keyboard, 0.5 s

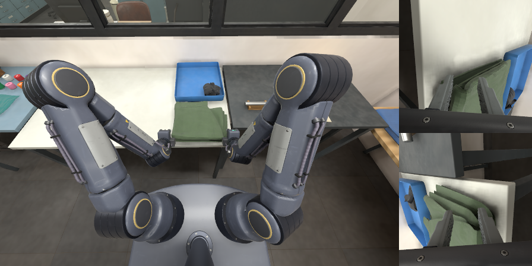R 148 630 381, -1 65 76, 1 76 -65, 36. L -156 631 378, -1 65 76, 0 -76 65, 36. Base. Head 0 58. Camera 1473, 0 85 53, 100 0 0

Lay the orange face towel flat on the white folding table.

R> d32 r41 w4 k13 z4 L> a32 r43 w4 k13 z4
